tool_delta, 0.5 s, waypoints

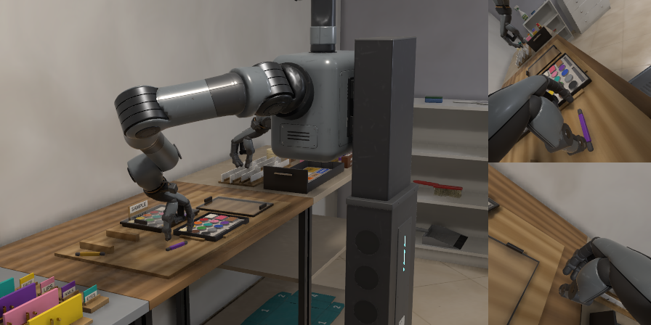R -11 479 2189, 0 100 1, -81 -1 59, 16, tips 17 30 124, 25 63 124, 6 63 124, -13 40 67. L -188 556 1699, 1 100 1, -52 1 -85, 43, tips 17 -6 123, 27 -87 125, 6 -44 75, -13 -40 66. Base. Camera 611, 0 21 98, 100 1 0

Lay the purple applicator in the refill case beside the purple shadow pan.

R499500500500500500500t500500500i499499500m500500500r500500499 L499508506500500500501t500500500i500500500m500500500r500500500 B500500500
